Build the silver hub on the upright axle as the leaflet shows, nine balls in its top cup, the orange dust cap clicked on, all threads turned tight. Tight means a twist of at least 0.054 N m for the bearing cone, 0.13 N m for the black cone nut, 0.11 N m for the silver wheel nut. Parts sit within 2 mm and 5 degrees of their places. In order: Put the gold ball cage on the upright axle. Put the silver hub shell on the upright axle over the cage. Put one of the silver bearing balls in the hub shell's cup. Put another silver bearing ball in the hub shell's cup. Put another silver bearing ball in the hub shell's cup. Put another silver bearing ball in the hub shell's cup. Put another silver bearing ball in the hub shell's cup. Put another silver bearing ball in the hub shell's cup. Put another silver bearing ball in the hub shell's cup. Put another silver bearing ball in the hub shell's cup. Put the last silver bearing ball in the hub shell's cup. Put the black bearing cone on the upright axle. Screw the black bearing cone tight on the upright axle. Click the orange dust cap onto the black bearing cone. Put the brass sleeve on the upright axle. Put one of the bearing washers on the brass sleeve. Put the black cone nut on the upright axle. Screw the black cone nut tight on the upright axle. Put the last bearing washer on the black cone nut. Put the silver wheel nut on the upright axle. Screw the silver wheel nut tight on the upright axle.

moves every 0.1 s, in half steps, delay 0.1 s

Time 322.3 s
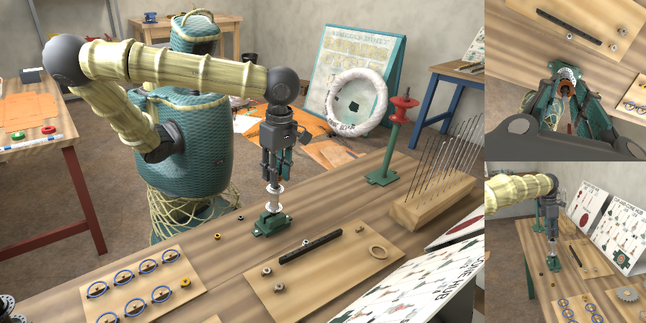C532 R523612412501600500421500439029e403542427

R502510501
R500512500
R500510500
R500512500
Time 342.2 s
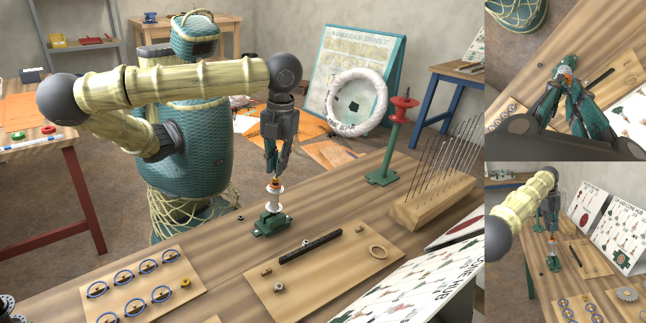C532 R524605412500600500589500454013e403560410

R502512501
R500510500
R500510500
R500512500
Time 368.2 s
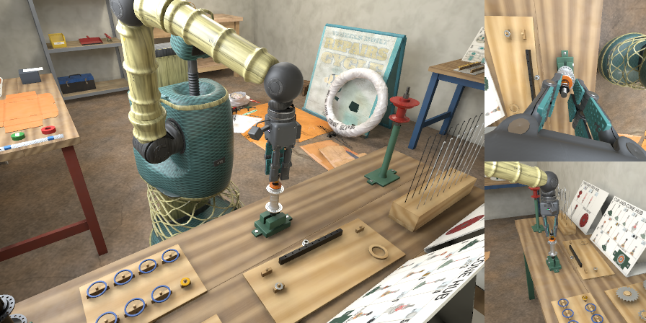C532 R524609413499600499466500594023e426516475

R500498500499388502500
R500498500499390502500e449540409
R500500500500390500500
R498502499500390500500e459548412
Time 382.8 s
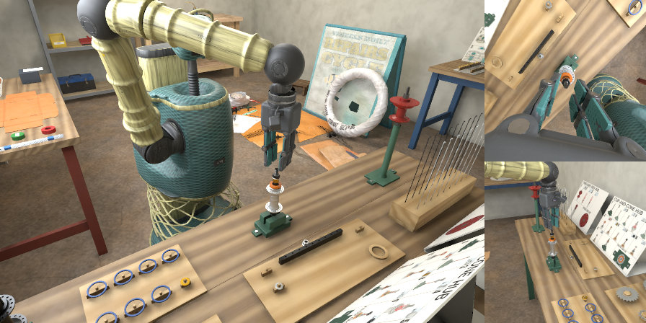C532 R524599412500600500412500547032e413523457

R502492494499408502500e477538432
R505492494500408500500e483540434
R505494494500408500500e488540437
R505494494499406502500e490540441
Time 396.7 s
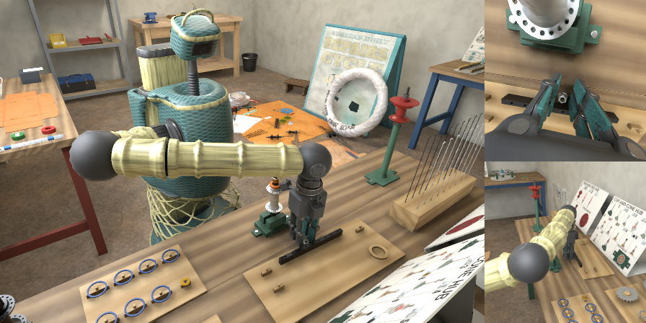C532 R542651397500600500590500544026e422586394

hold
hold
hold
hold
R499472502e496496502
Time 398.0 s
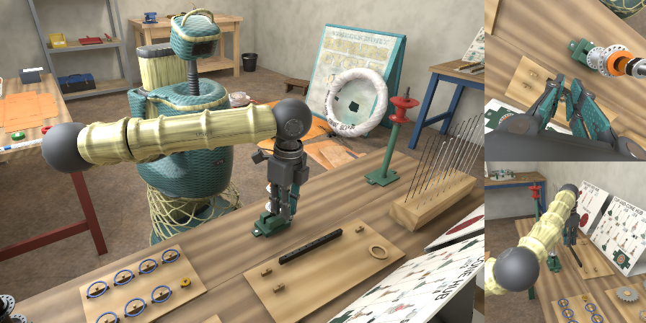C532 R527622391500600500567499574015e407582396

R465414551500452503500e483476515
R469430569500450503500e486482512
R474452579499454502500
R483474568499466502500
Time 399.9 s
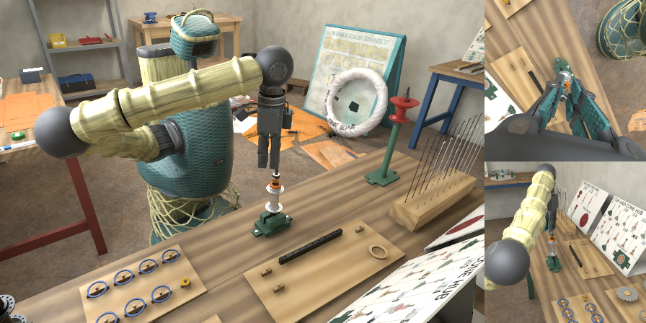C532 R519601413500600500519500598015e403575400

R504508501
R502512501
R500512500
R500510500
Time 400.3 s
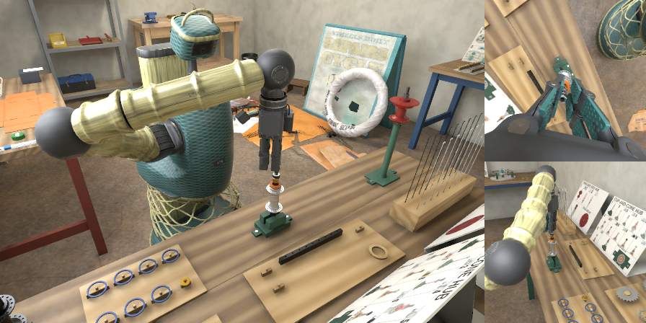C532 R519603413500600500519500598015e403575400

R500510500
R499512502
R499512502e501512493
R500508500e502510494
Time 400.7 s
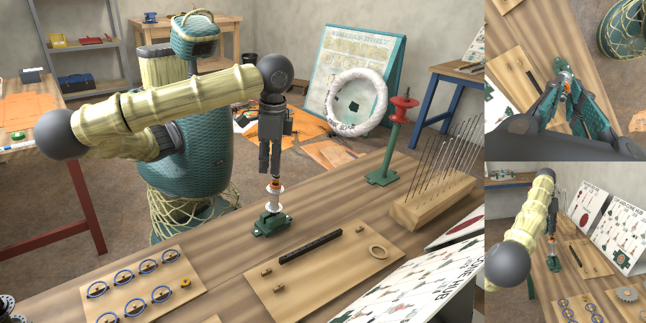C532 R519606413500600500519500598015e403576399

hold
hold
R500500500500500500500
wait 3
R500500500500500500513
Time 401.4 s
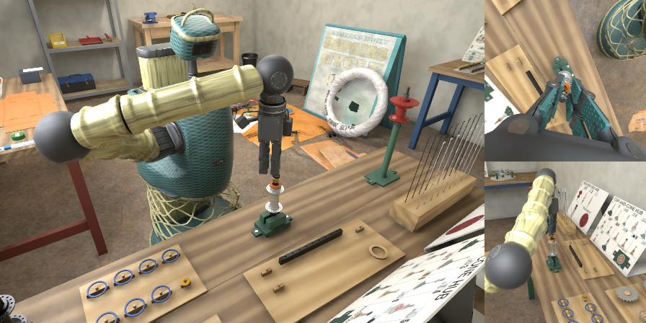C532 R519606413500600500519500598015e403577399

hold
hold
hold
R502498501500502500500
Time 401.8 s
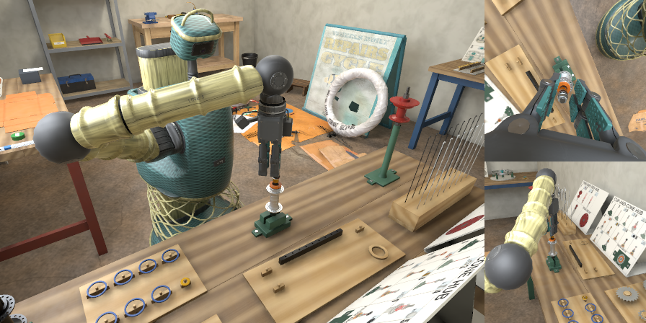C532 R519606413500600500519500598028e403577399

R509496502502522501500
R516496502502544501500
R520496500500556500500
R517498498500558500500e513482510
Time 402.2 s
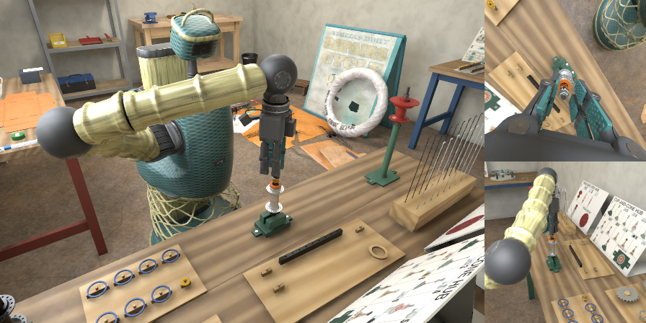C532 R521606413500600500534500594028e404575400

R512500497500546500500
R509502495500530500472
R504500498500516500500
hold
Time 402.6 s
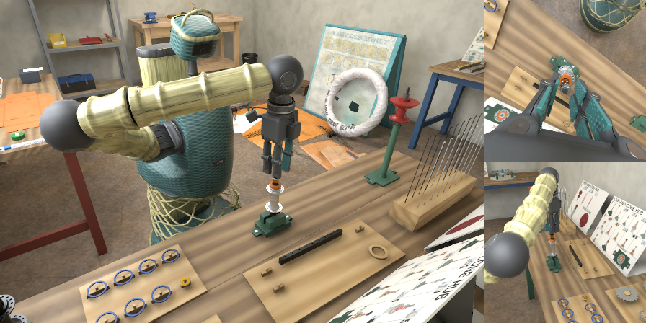C532 R524606412499600500565500576024e406572402

R500500500
hold
hold
R500502500501544498500
R500502500501590498500e491474518
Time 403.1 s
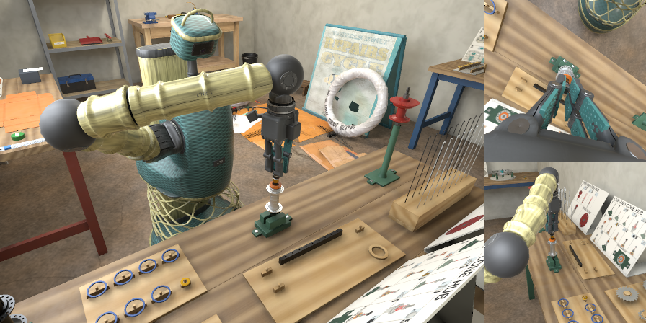C532 R524606412499600500565500576011e406571402

R500502500500610500500
R500502500500612500500e492464527
R499502502500612500500
R499502502500612500500e492462529
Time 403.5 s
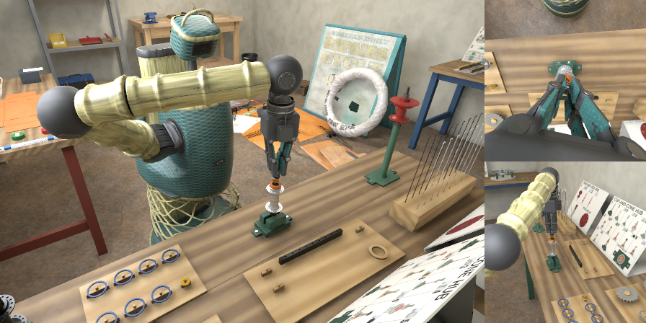C532 R523606412500600501599500513011e404565407

R499502502500612500500
R499502502503610500500
R499502502503610500500e496460535
R499502502502610501500
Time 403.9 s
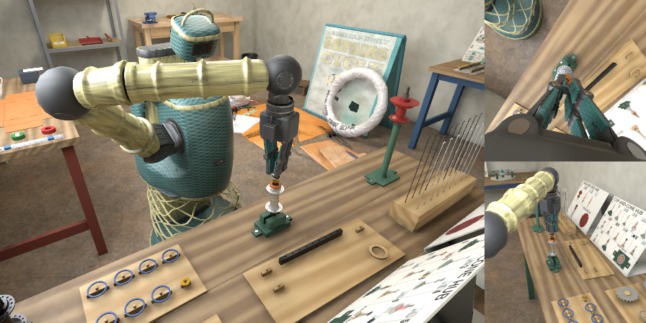C532 R523606412501600501576500435011e402556414

R499502502502610501500e500456543
R499502502500612500500
R499502502500612500500e505452549
R500502503502610501500
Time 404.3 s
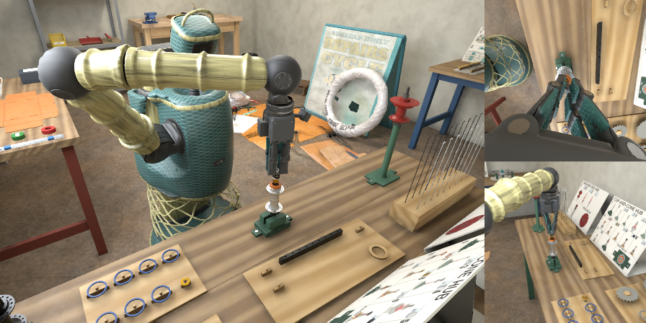C532 R523606412501600500504500400011e402546423

R500502503502610501500e513450558
R499502504500610500500
R499502504500612500500e517450569
R500502503502610501500
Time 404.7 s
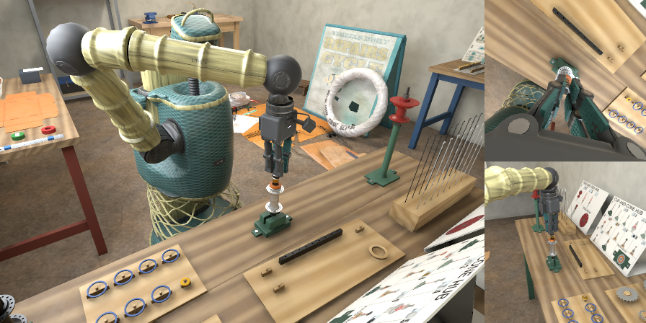C532 R523606412501600500430500429011e404536435

R500502503503610500500
R500504503502610501500e534452580
R500504503500612500500
R502504504502612501500e545458586
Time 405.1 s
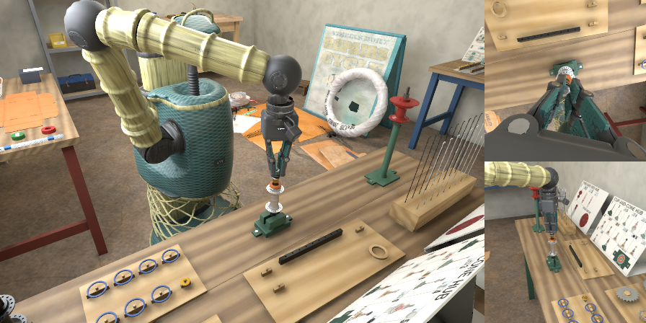C532 R523606412501600500400501492011e410526451

R502504504502612501500
R502504504502612501500e557468590
R502504504500610500500
R502504504500602500510e562480586
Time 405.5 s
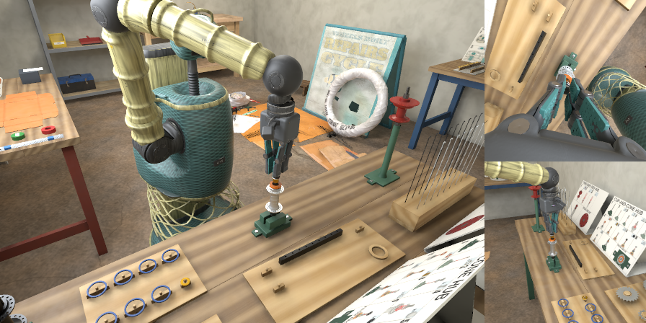C532 R523606412500600500435500576011e421518469

R502504504499564502500
R502504504499524502500
hold
hold
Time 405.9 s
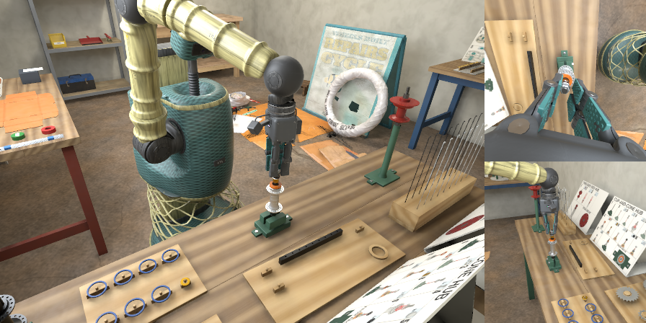C532 R523606412500600500479500598021e429515482

hold
R500500500500452500500e469508458
R500500500500406500500
R497500498500390500500e437526405
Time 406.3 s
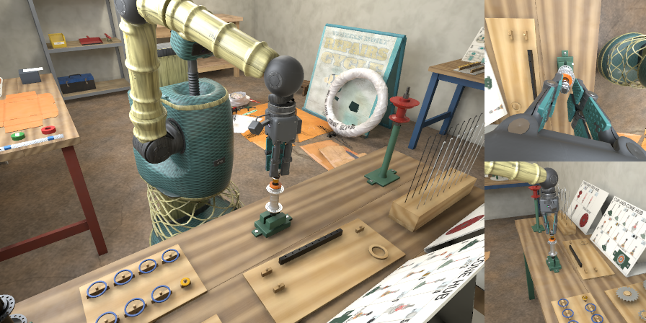C532 R524606413499600499475501597021e427515479

R500498500499390502500
R500498503499390502500e447536408
R500500500500388500500
R498500499500390500500e458544411
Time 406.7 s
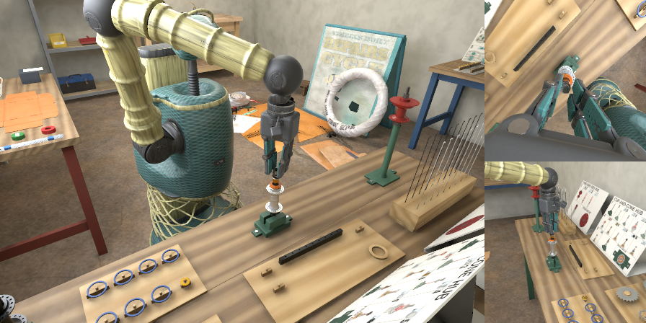C532 R524606413500600499408500539021e415522459

R500500500499388502500
R500500500499390502500e472548422
R500500500499388502500
R498500499500390500500e480554428
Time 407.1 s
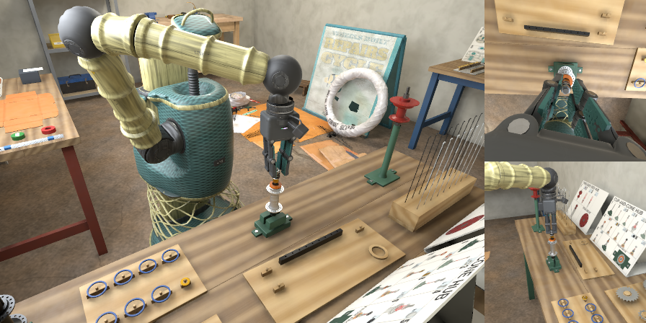C532 R523606412500600499409500458021e407531441

R500500503502390501500
R500500500499390502500e489552436
R500500500499390502500
R500500500499390502500e496550446
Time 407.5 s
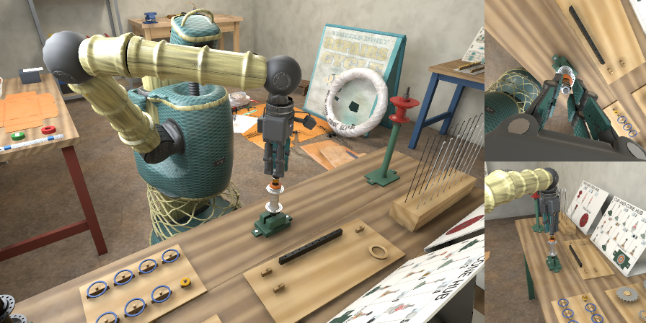C532 R523606412501600500470500405021e403542427

R502502501499388502500
R500502500500390500500
R500500500500388500500e502546456
R501500498499390502500
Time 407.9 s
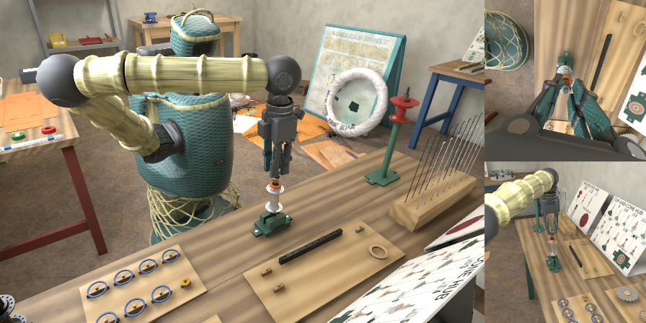C532 R523606412501600500550500413021e402552417

R503500500499390502500e508544463
R500498503499390502500
R500500500499388502500e507542468
R503500500499388502500
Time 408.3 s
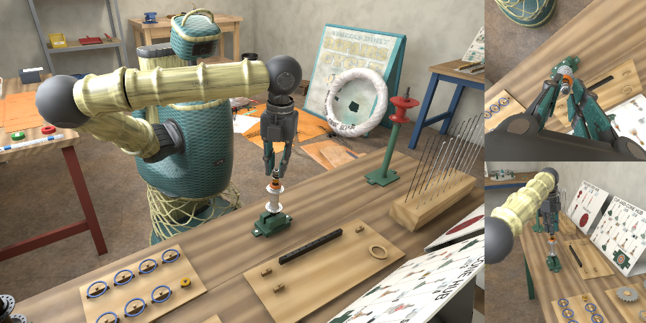C532 R523606412500600500597500478021e403562409

R503502500499390502500e511540470
R502500501500390500500
R502500501500398500479
R500500503499434502500
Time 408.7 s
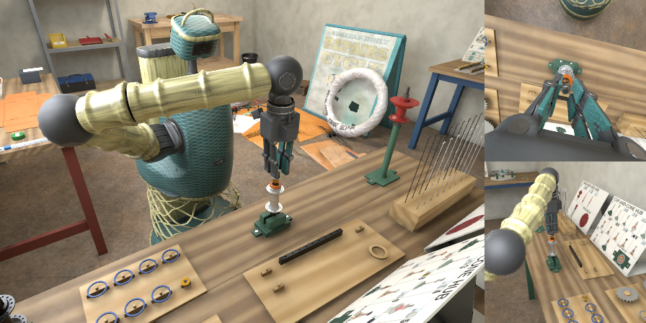C532 R524606412500600500582500557021e405570403

R500500503499484502500e504508495
R500500500500544500500
R500500500501588498500
R500500500501608498500e490468523
